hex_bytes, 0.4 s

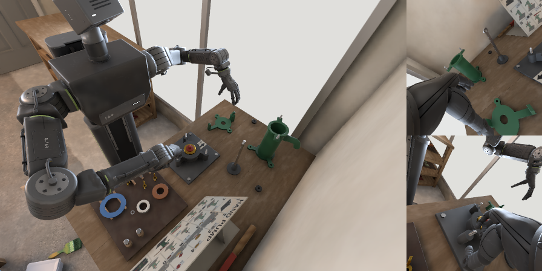R -85 735 466, 2 100 4, 33 -4 94, 25, tips 13 12 91, 14 63 92, 5 36 62, -8 34 55, -18 33 50. L 168 634 776, 0 100 0, -71 0 70, 81, tips 13 10 103, 18 -89 104, 3 -89 105, -11 -90 102, -24 -88 86. Base. Camera 839, 6 77 64, 100 -7 0

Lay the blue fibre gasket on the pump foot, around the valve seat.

A1740E83A824808473BE67FD7FD7FD7FF7FD7FF8018117F78007F37FE800800800800800800800800800000800800800800800800800800800800800800800800800800800800
